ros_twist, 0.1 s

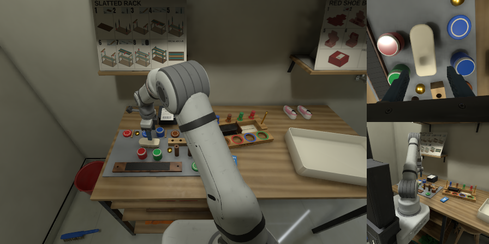R 565 316 114, 0 0 -100, 99 -10 0, 62. Base. Head 0 44. Camera 6 150 733, 72 0 -69, 0 -100 0

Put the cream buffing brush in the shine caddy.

twist: {linear: {x: -0.014, y: 0.038, z: -0.063}, angular: {x: 0.00, y: 0.00, z: 0.00}}
gripper: {position: 0.062}
cmd_vel: {linear: {x: 0.000, y: 0.000}, angular: {z: 0.00}}
head: {pan: 0.00, tilt: 0.00}
